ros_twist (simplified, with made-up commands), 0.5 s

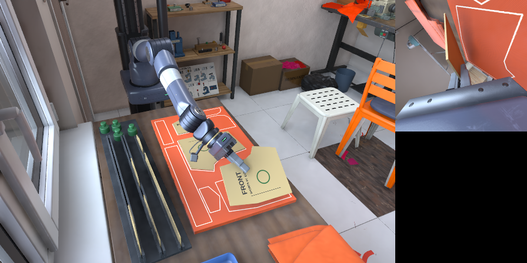R 892 130 835, 73 48 -49, -57 2 -82, 3. Base. Camera 1413 -226 1450, -74 29 -61, 36 93 0

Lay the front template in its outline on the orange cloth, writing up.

twist: {linear: {x: 0.000, y: 0.003, z: -0.039}, angular: {x: -0.01, y: 0.01, z: 0.02}}
gripper: {position: 0.026}
cmd_vel: {linear: {x: 0.000, y: 0.000}, angular: {z: 0.000}}
